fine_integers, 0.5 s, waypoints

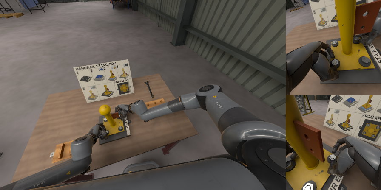R 476 115 889, -25 49 -84, 91 42 -2, 14, tips 18 25 108, 26 67 109, 6 44 75, -13 40 67. L 369 199 890, 9 -34 -93, -88 -47 9, 14, tips 17 -25 107, 26 -67 109, 6 -44 75, -13 -40 67. Base. Camera 126 -11 1523, 63 -9 -77, -14 -99 0
47636,11476,88914,-14141,-22016,-3940,1371,1755,2533,10795,2580,6721,10931,560,4386,7478,-1310,4016,6663,36873,19929,88982,24635,-14591,3742,1374,1730,-2536,10732,2581,-6721,10883,560,-4401,7481,-1310,-4013,6668,0,0,0

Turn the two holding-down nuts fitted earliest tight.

46538,9561,91155,-15866,-20924,-4756,1636,1756,2337,10796,2580,6920,10931,560,4413,7412,-1319,4017,6617,38489,21511,91284,23108,-16246,2973,1638,1730,-2338,10732,2581,-6920,10884,560,-4420,7427,-1319,-4014,6621,-12,0,3
